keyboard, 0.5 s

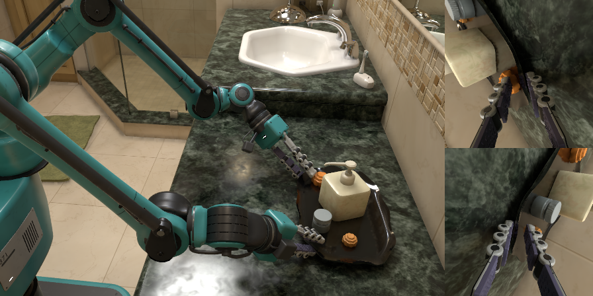R 184 622 550, 69 60 39, 52 -80 30, 20. L 211 621 788, 65 60 -48, -44 80 41, 25. Camera 1409, 0 57 82, 100 0 0

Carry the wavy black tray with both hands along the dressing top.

R> a2 f5 s2 x20 L> a3 f5 w2 x25
